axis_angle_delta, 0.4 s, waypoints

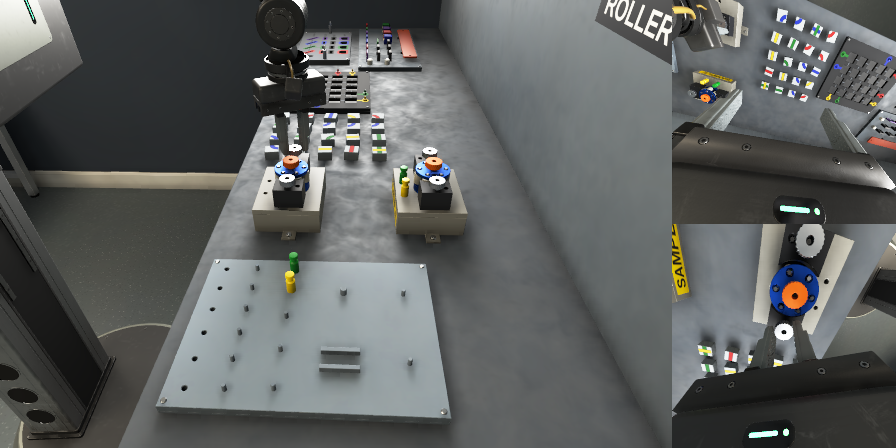R 517 43 90, 1 0 -100, -92 -38 0, 25. L 591 229 331, 0 0 -100, 0 100 0, 110. Base. Camera 573 -645 449, 2 79 -62, 100 -3 -2

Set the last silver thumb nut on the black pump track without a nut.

right position: -0.1 0.0 -0.1; rotation: 0.01 0.00 -1.00 57.3; gripper: 0.0
left position: 0.0 0.0 0.0
base: 0.0 0.0 0.0
